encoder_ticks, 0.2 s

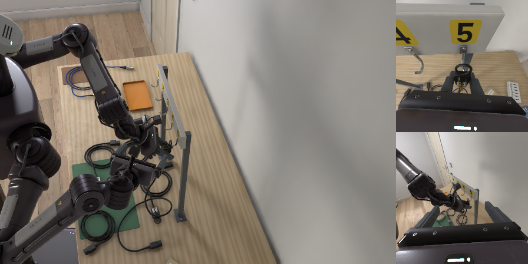R joints 105 132 -66 130 -53 53 -95, 335 -363 628, 66 65 -38, 69 -73 -4, 110. L joints 111 -19 -104 82 -64 -23 -12, 490 -245 416, 66 -28 -70, -40 -92 -1, 33. Torso joints 892. Camera -8 -1067 1606, 40 54 -74, 85 -52 8
3240,3549,1297,3526,1445,2655,971,110,3307,1833,868,2983,1322,1784,1914,33,892

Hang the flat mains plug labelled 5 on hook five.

3240,3549,1297,3526,1445,2655,970,110,3303,1829,849,2989,1343,1746,1922,0,892
